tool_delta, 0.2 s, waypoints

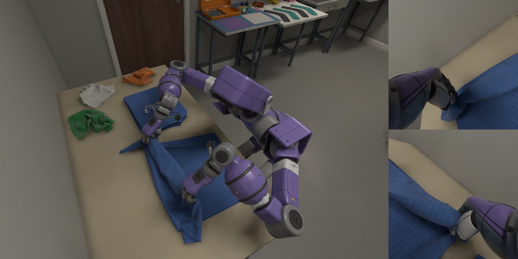R -182 835 698, -1 100 -2, -79 -2 -61, 2, tips 13 44 121, 16 60 125, 4 62 126, -13 67 125. L 5 770 397, -2 100 -2, 88 3 48, 0, tips 11 -49 120, 19 -58 125, 3 -57 126, -12 -51 122. Base. Camera 1697, 1 73 69, 100 -2 0

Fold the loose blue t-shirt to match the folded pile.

R503489497500500501498t506528485i504477490m500487494r501484494 L500502499500500500500t509474484i500522490m502512494r500500500 B500500500
